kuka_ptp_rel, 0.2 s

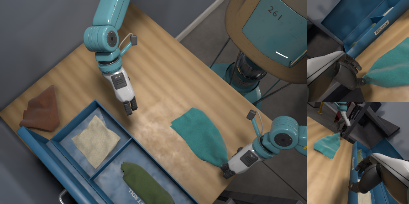R joints 69 43 -67 76 97 -59 -43, 557 -204 1002, 2 5 -100, 42 90 5, 42, tips 15 18 124, 21 76 125, 4 76 125. L joints 67 45 -92 115 26 -70 82, 465 163 924, 1 -1 -100, -100 2 -1, 27, tips 15 -26 124, 21 -68 125, 4 -68 125. Torso joints 390. Base. Camera 682 18 1773, -22 -20 -96, -69 72 1

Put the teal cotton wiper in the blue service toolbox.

R: PTP_REL {A1 -0.01, A2 0.00, A3 0.01, A4 -0.05, A5 0.03, A6 -0.01, A7 -0.06}
R: GRIP(42.7)
L: PTP_REL {A1 0.37, A2 2.73, A3 0.81, A4 3.25, A5 -0.06, A6 1.12, A7 -0.51}
L: GRIP(33.7)
L: SET_thumb({thumb_x 0.0, thumb_y 1.5, thumb_z 0.0})
L: SET_index({index_x 0.0, index_y -1.3, index_z 0.0})
L: SET_middle({middle_x 0.0, middle_y -1.2, middle_z 0.0})
